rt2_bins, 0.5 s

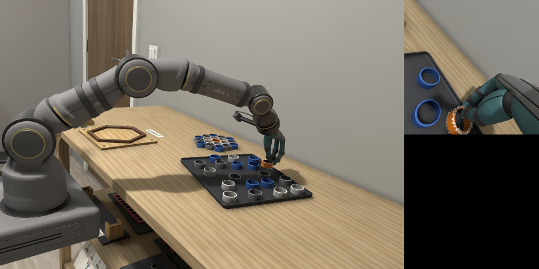R 658 -179 41, 0 0 -100, 100 0 0, 0, tips 13 36 104, 17 45 105, 3 44 105. Base. Camera -85 -771 374, 60 75 -28, 79 -60 10

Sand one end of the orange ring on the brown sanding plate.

0 93 202 137 130 127 162 255 128 128 128 128 128 128 128 128 128 128 128 128
